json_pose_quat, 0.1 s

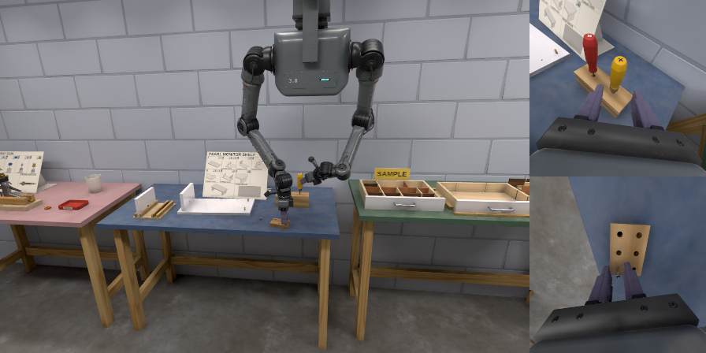R 99 -120 44, 0 0 -100, -100 -6 0, 24. L -138 -28 173, -67 -52 -53, -61 79 1, 50. Base. Camera 1477 96 748, -92 -21 -32, -21 98 -4
{"right": {"position": [0.099, -0.120, 0.044], "rotation": [0.001, 0.728, -0.686, 0.001], "gripper": 0.024}, "left": {"position": [-0.138, -0.028, 0.173], "rotation": [0.461, 0.286, -0.826, 0.154], "gripper": 0.050}, "base": [0.000, 0.000, 0.000]}

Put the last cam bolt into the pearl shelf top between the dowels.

{"right": {"position": [0.098, -0.119, 0.044], "gripper": 0.000}, "left": {"position": [-0.139, -0.028, 0.173]}}
